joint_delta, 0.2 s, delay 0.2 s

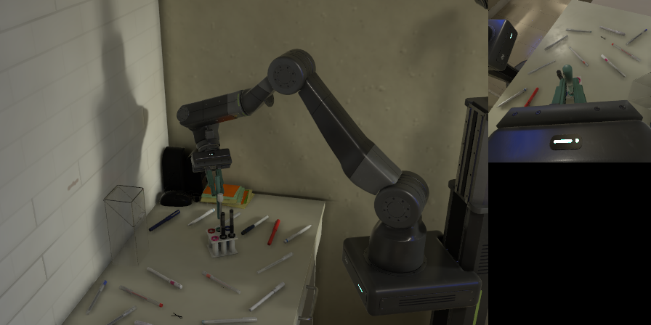R joints 35 53 58 33 102 -136, 517 -238 183, -10 72 -69, 99 14 0, 13. Torso joints 416. Base. Camera 630 1256 977, -12 -90 -43, -99 13 -1

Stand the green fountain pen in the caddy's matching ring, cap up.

R495510507490482474488 B500500500
